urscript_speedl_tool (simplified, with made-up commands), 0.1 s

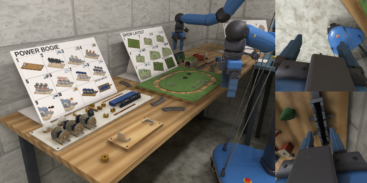R 312 377 1822, 0 100 0, -78 0 63, 44. L 353 338 866, 0 100 0, 10 0 99, 94. Base. Camera 460, 0 37 93, 100 0 0

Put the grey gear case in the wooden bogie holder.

right: speedl(in_tool([0.006, 0.010, 0.093, 0.00, 0.00, -0.09]), a=5)
right: rq_move(137)
left: speedl(in_tool([0.000, 0.000, 0.000, 0.00, 0.00, 0.00]), a=5)
left: rq_move(0)
set_base([0.000, 0.000, 0.00])
